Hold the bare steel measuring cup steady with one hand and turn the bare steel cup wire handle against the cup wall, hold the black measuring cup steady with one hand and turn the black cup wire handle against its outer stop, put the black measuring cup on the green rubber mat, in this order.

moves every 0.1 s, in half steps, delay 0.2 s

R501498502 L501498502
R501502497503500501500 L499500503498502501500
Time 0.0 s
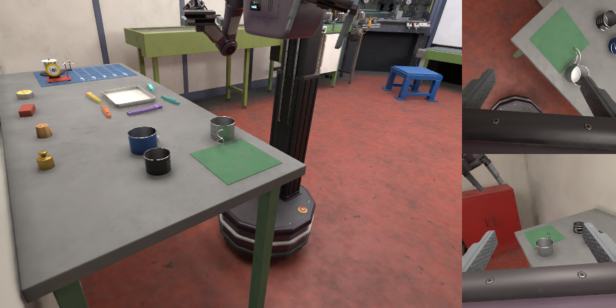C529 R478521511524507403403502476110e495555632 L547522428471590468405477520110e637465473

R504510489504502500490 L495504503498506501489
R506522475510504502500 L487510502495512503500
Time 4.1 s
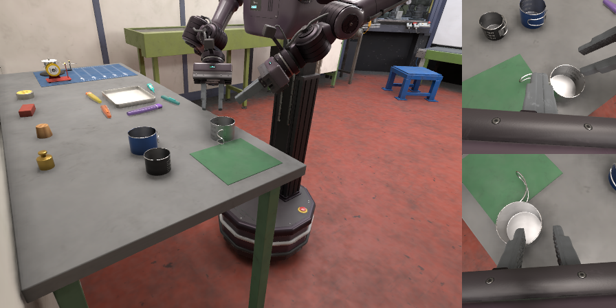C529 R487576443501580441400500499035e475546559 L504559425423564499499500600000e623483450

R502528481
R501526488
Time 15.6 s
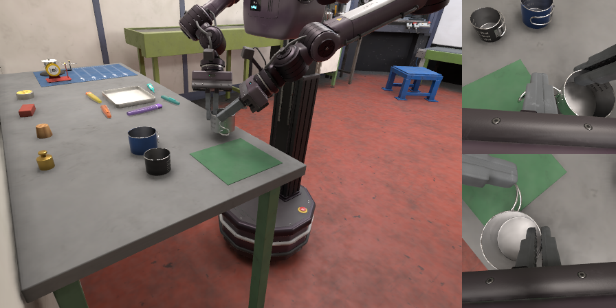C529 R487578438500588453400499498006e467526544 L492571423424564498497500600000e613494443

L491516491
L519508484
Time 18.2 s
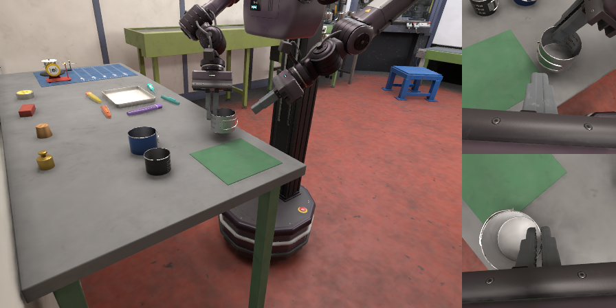C529 R487578438500588453400499498006e467526545 L516567432423564498498500600000e626477454

L501498502
hold
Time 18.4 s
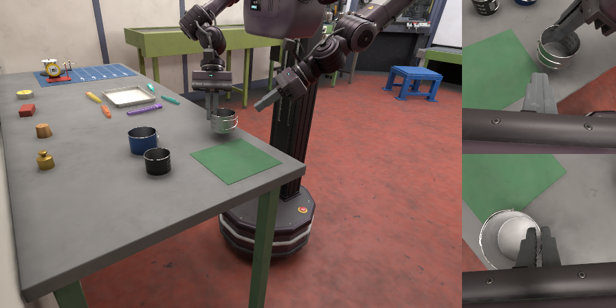C529 R487578438500588453400499498006e467525545 L517567432423564498498500600000e627475455

hold
R502502504
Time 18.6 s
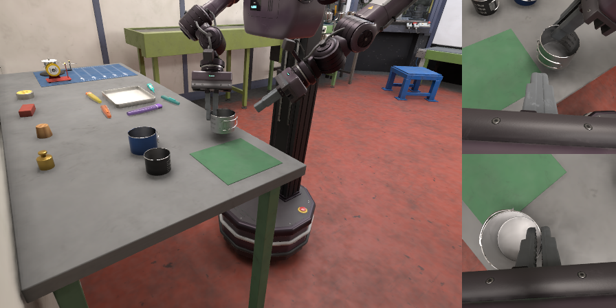C529 R487578438501588453400499498006e467525545 L517567432423564499498500600000e627475455

R502508504497498499500
R502516504496498500500
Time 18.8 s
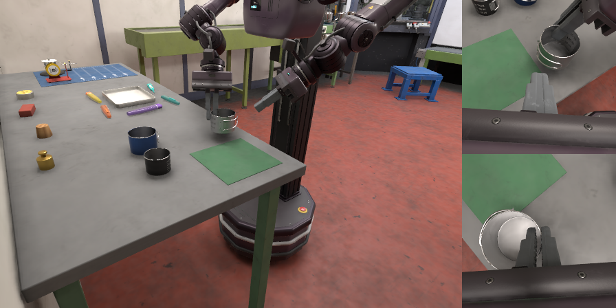C529 R487578438500588453400499498006e467525544 L517567432423564499498500600000e627475456

R500522504496498500500
R500520504497500499500
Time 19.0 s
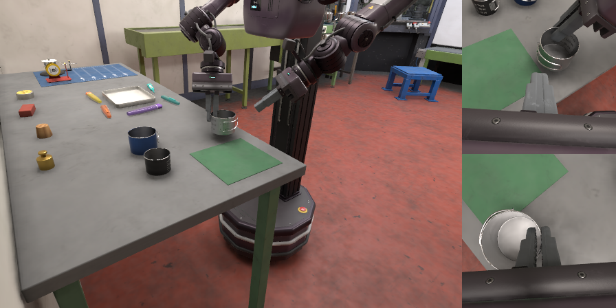C529 R487580438501587451400499497006e467527546 L517567432423564499498500600000e627475456

R502512504
R501504502
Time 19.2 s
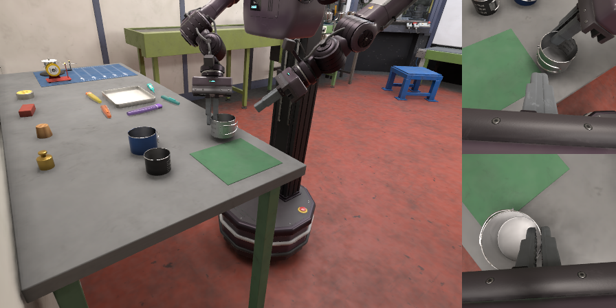C529 R487583438501587451400500497006e467527546 L517567432423564499498500600000e627475456

R501500502500500500520
hold
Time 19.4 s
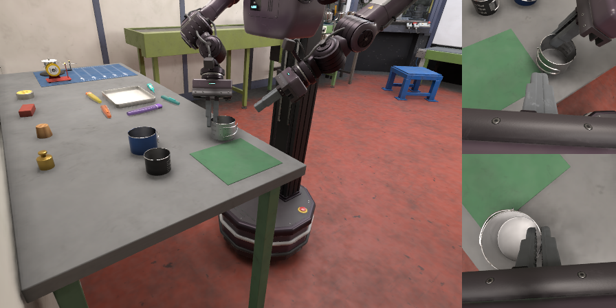C529 R487584438501587450400500497006e467528547 L517567432423564499498500600000e627475456

R500498504
hold
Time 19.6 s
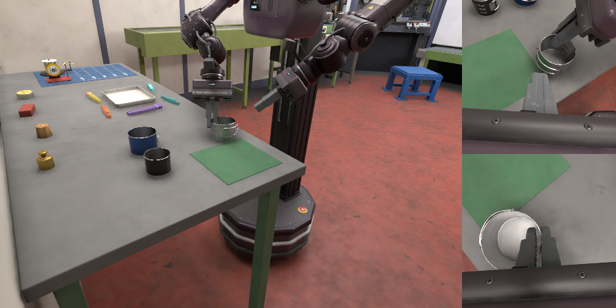C529 R488584438501587451400500497006e467528547 L517567432423564499498500600000e627475456

hold
hold
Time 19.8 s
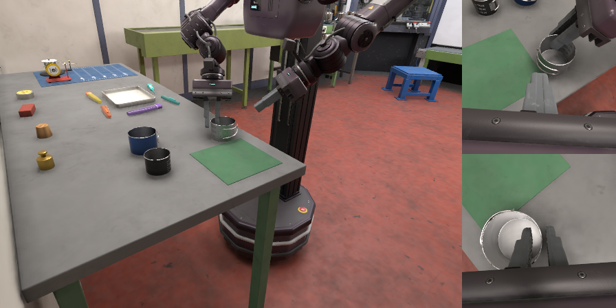C529 R487584438501587451400500497024e467528547 L517567432423564498498500600000e627475456

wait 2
R501492506e504504500 L491498495499498498514
R502482513 L480496485500494496513
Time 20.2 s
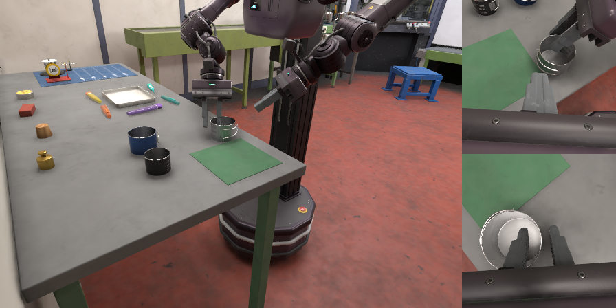C529 R487584438501587451400500497026e467528547 L517567432423564499498500600000e627475456

R499466522 L462492471502488490500
R498448529 L447488459505482487525
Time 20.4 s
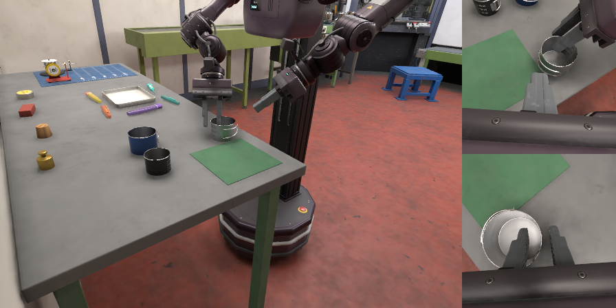C529 R488582439501587451400500497026e467529548 L515566430424565497496500600000e626477454

R498432534 L435484447506478484500
R497424535500500500497 L430484445505476482520
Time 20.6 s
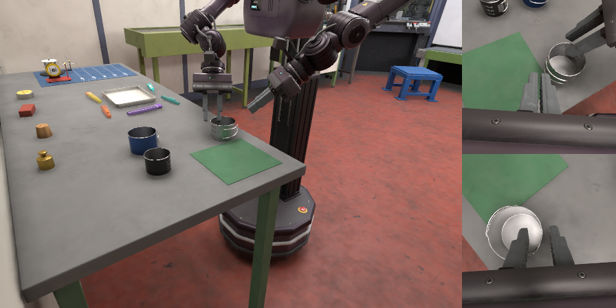C529 R487579442501587450400500497026e466529548 L511566426427568494491499600010e625479453

R485426529497498499500 L429488443505476482500
R471436523493498499500 L431492442505478482508
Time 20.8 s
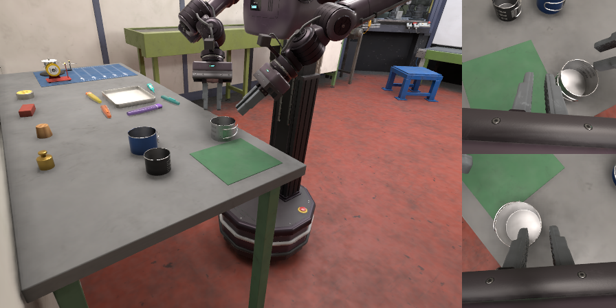C529 R487571445501587450400500497026e464528549 L503564420432572490483497598021e620485448

R447462518486496498500 L431502444505478482500
R425484515479494499487 L430510445505476482500
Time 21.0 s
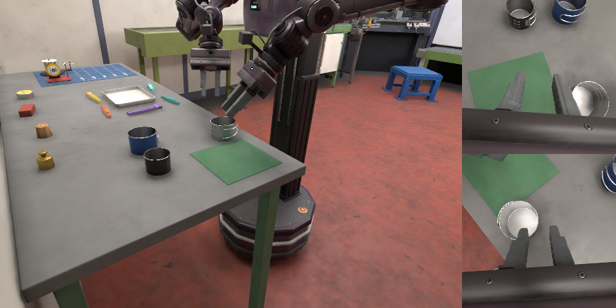C529 R485563448502586449400500496024e461527550 L495563413438577486474496596036e613492442

R412498515475492499500 L429516447504476480500
R408502512472492498496 L431520447502478481500e374526482
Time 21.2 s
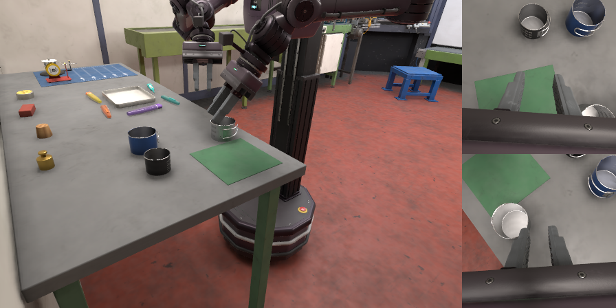C529 R478560449503582443400500495017e458527555 L488564406444581483465496594036e602499438

R411504513472492498500 L439522449503478483500
R419502512475492499495 L445518453504480485500
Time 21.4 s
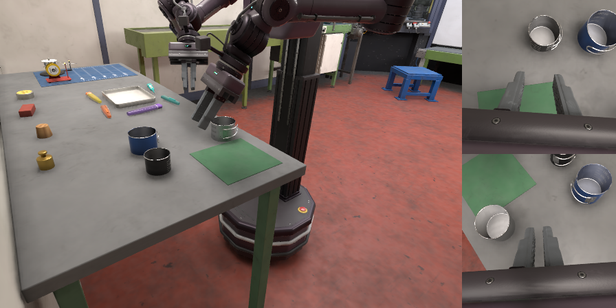C529 R465560451506575434400500491003e451531568 L478567399454586479455497589036e581506434

R443500509482496500500 L462514467501486488500
R466500507488498499500 L480508481499492494500
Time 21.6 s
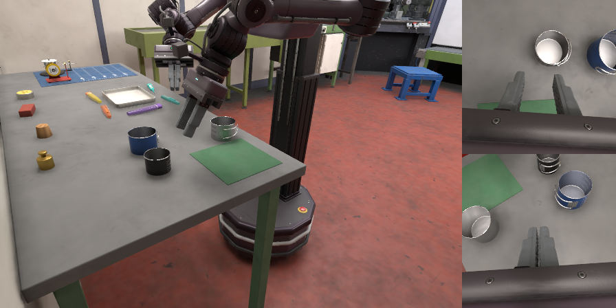C529 R458561452508570429401500488000e450532572 L472569394459589478449498586036e575506433

R486500504 L494502492
R497498504 L499498498500498500500
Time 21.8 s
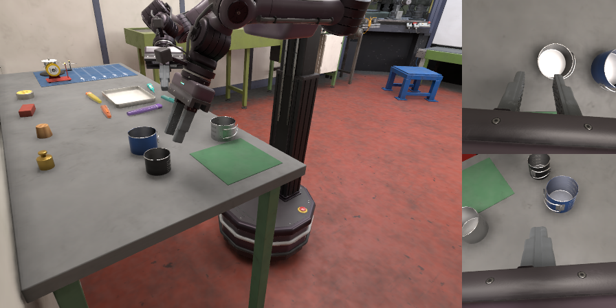C529 R452561452510565424401500487000e449533578 L468571391464591477445500584036e563506434

hold
hold
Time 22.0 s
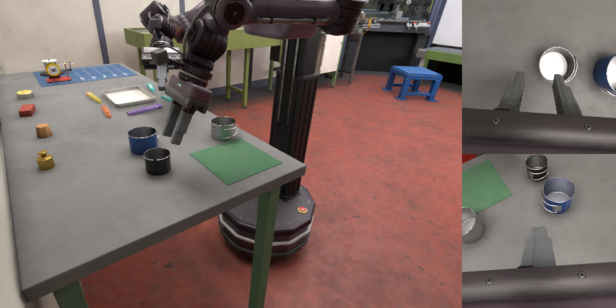C529 R451561452510564424401500487000e448533579 L468571390464590477445500584036e562506434

L500498504
hold
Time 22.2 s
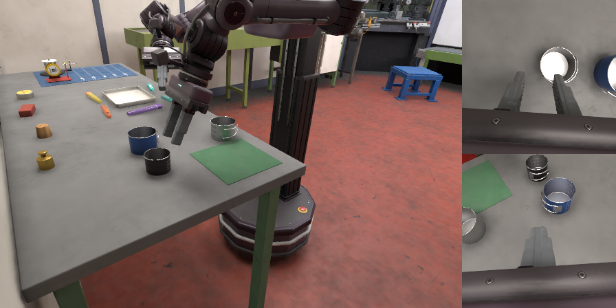C529 R451561452510564424401500487000e448533579 L468571390465591477445500583036e562506434

L499504503
L493516499497504499500
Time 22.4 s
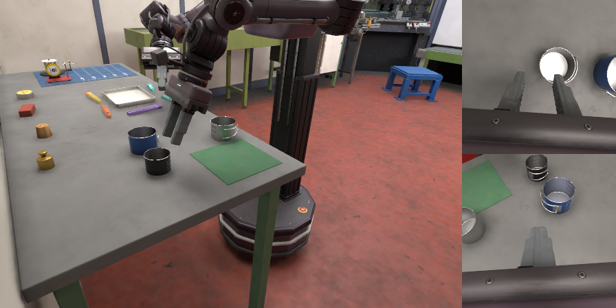C529 R451561452510564424401500487000e448533579 L468571390465591477445500583036e562506434

L485532496499506498500
L477550493500508500500
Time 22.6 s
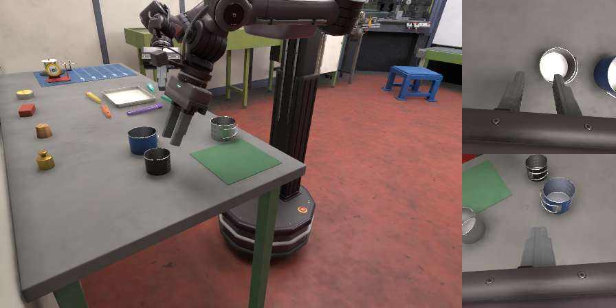C529 R451561452510564424401500487000e448533579 L467573390465591477446500584036e561506435

L476554491498508501500
L481544493498506501500
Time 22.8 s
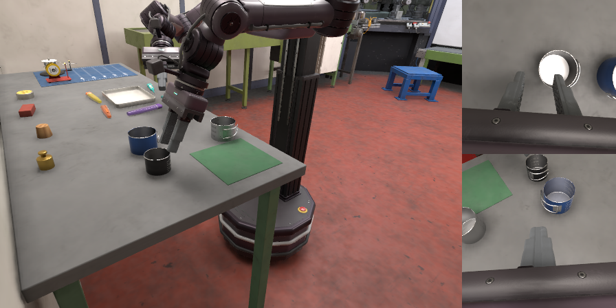C529 R451561452510564424401500487000e448533579 L465576389464591478447500585036e559507435

L488528497
L493516499
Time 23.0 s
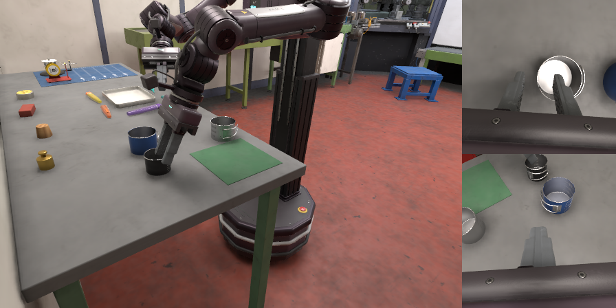C529 R451561452510564424401500487000e448533579 L462583388464591478450500586036e555509437

L498506501
hold
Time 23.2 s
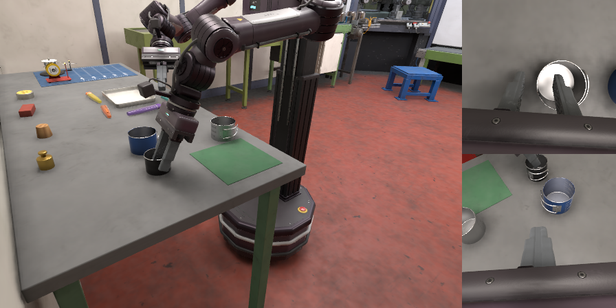C529 R451561452510564424401500487000e448533579 L461586387463591479450500587036e552510438

L502498504
L502498504500500500464
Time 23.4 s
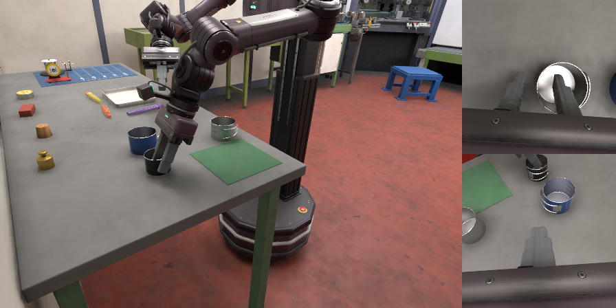C529 R451561452510564424401500487000e448533579 L461586387463590478450501587036e551510438

hold
hold
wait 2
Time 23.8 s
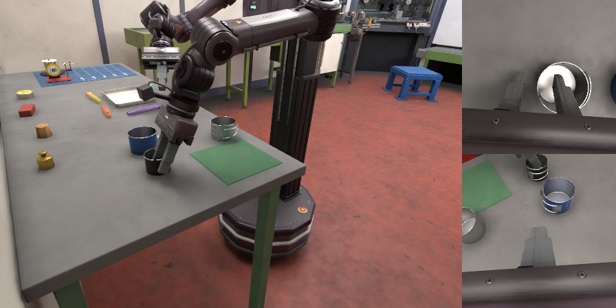C529 R451561452510564424401500487000e448533579 L461586387463591479450500587036e551510438

hold
hold
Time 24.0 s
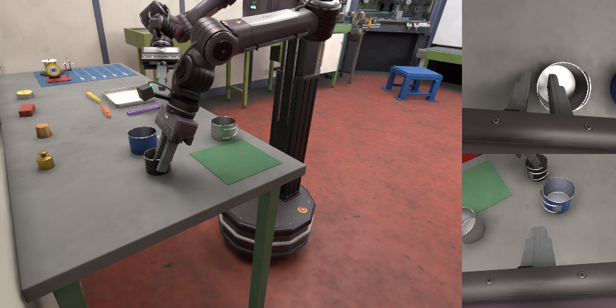C529 R451561452510564424401500487000e448533579 L461586387463591479450500587015e551510438

hold
hold
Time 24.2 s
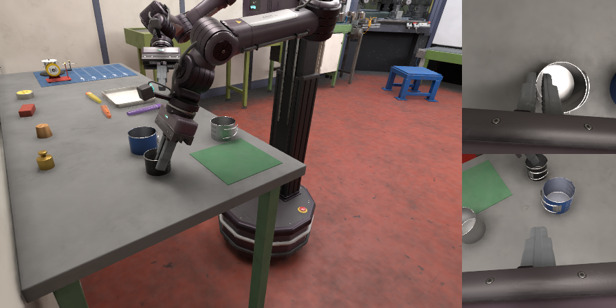C529 R451561452510564424401500487000e448533579 L461586387463591479450500587007e551510438

hold
hold
hold
L503498505
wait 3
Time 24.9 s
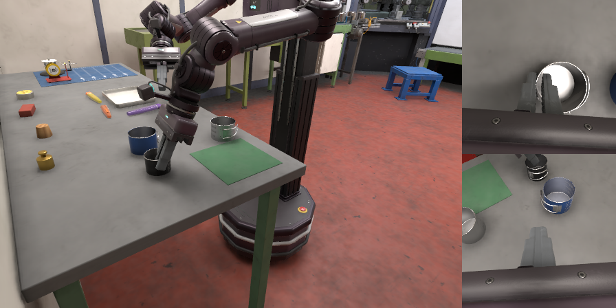C529 R451561452510564424401500487000e448533579 L461586387463591479450500587007e551510438

R501500502 L503486505
R502504499 L502470510500502500500
R504508498 L502446513500504500500
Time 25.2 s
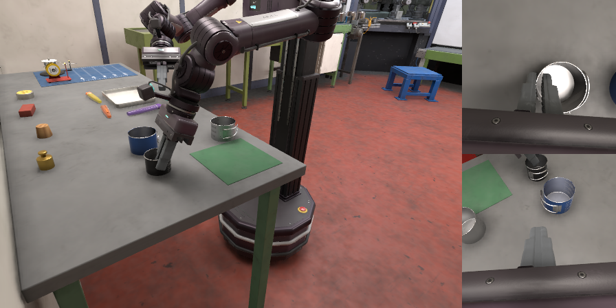C529 R451561452510564424401500487000e448533579 L461586387463591479450500587007e551510438

R503510496 L502428519500504500500
R502512495 L503422525500508500500
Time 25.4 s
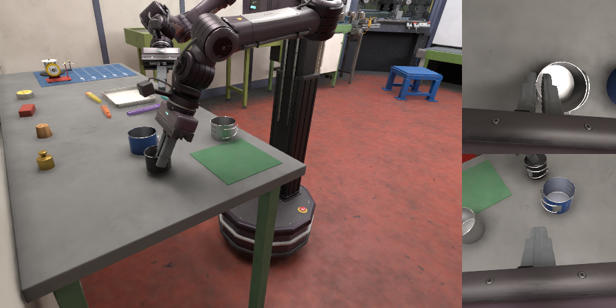C529 R451562452510564424401500487000e449533578 L461584388463591479451500587007e552509438

R502514495 L504430536500512500500
R503516496 L504450556500520500500
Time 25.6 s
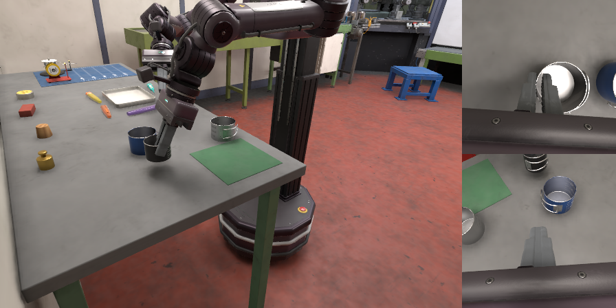C529 R451563451510564424401500487000e449533578 L461576389463590479452501588007e554507436

R500514496 L507472576502528499500
R500514496 L509488589502532499500
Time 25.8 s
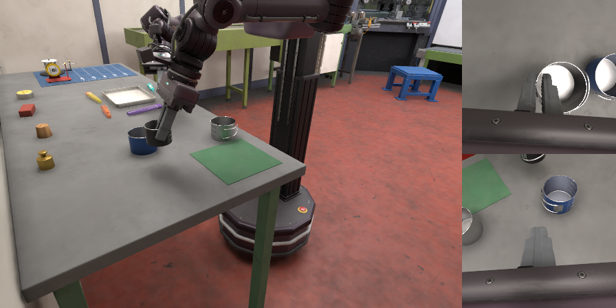C529 R452565450510564424401500487000e449534577 L461568392462590481456501590007e556504435

R502514495 L509498595500534500500
R502514495 L508510591500532500500
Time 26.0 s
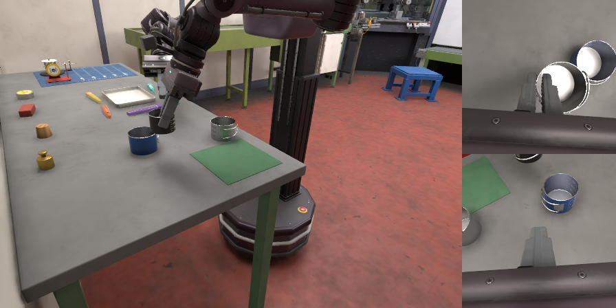C529 R452567449510564424401500487000e450534577 L462565400460591485466501594007e560504434

R502514495 L506522579502528499500
R503516492 L505546557502520499500
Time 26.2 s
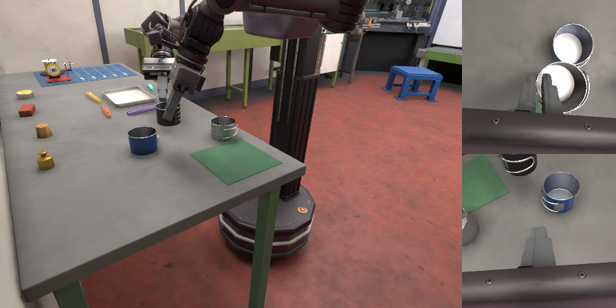C529 R452569448510564424401500487000e450534576 L463565411459591490478501598007e564505434

R503518488 L504564536500510500500
R503522479 L502558519
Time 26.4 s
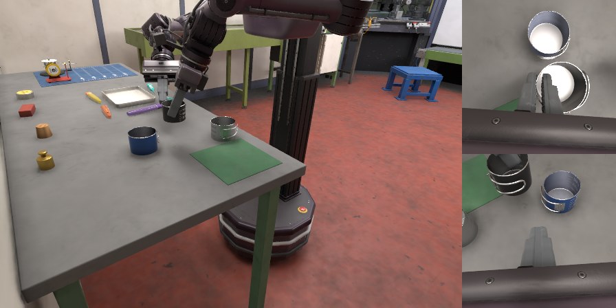C529 R452570447510564424401500487000e451534575 L464568419458591495489501599007e566506434

R504524476 L502536510
R504518480 L503516505
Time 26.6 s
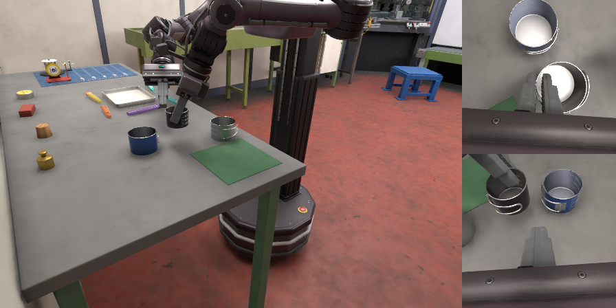C529 R452573446510564424401500487000e452535574 L464575423458591497493501600007e567509435

R503510488
R503504496
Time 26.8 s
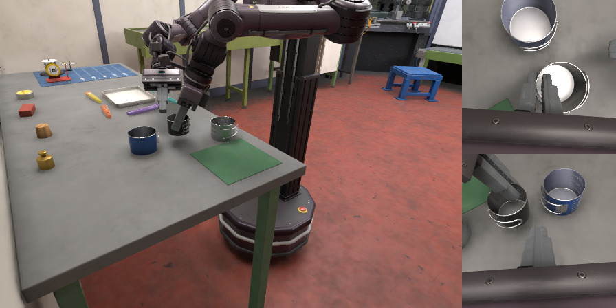C529 R452576442510564424401500487000e453535571 L464580424458591497494500600007e567511435

hold
hold
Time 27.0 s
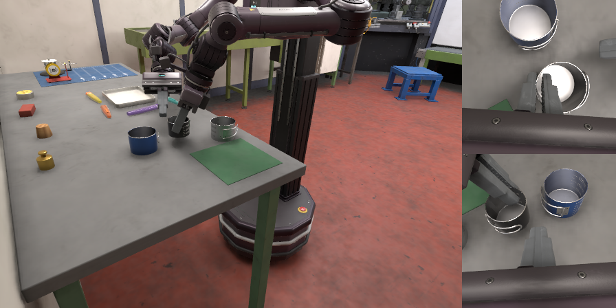C529 R453577440510564424401500487000e454534569 L464580424458591497494501600007e567511435

hold
hold
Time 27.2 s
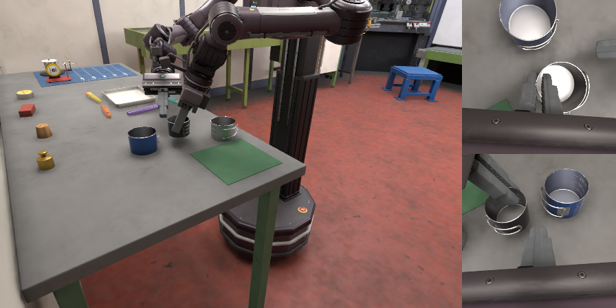C529 R453577440510564424401500487000e454535569 L464580424458591497494501600007e567511435

hold
R502502495500498500500
R505508487498494501500
R508512481497492499500
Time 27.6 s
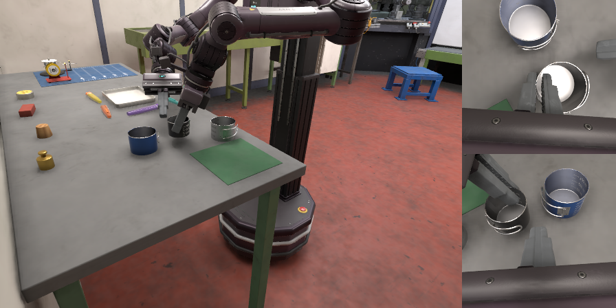C529 R453577440510564424401500487000e454535569 L464580424458591497494501600007e567511435

R512512479499490498500
R513506490500492500500
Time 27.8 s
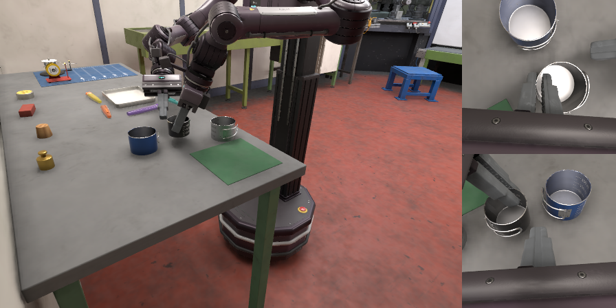C529 R453579439512564424401500485000e454534567 L464580424458591497494501600007e567511435

R515502504
R516500515
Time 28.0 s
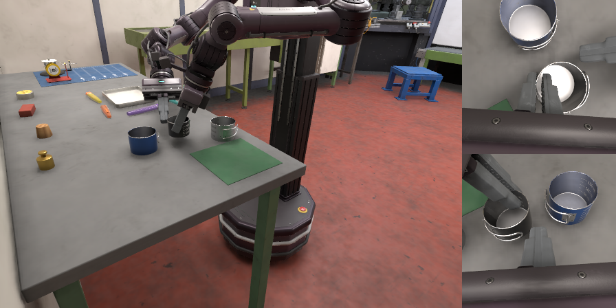C529 R454580436515564424402500481000e456533563 L464580424458591497494501600007e567511435

R516498519
R521496521
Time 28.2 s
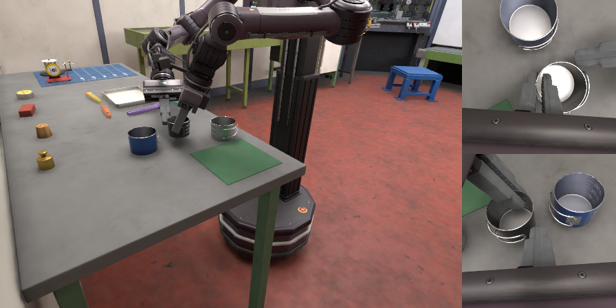C529 R456581436516564425402500479000e456533563 L464580424458591497494500600007e567511435

R530492521
R542488520
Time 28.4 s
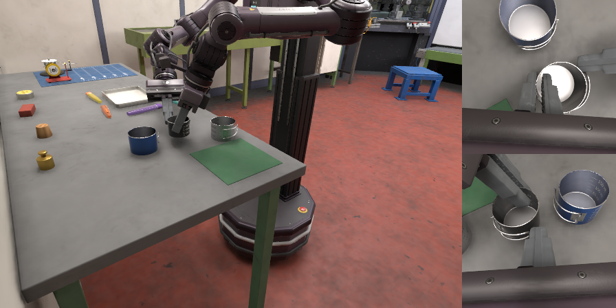C529 R458581438515564425402500480000e455535567 L464580424458591497494501600007e567511435

R554482516e510518511
R557484508
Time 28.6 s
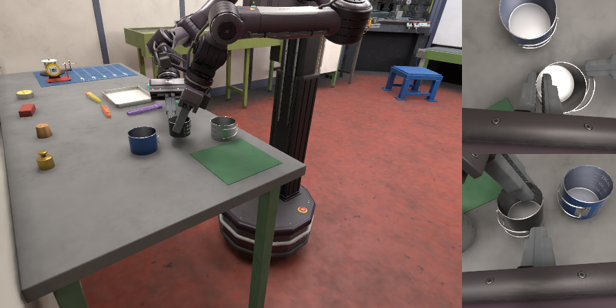C529 R459581440515564425402500480000e455535568 L465580424459591497494500600007e567511435

R552492502
R549494492
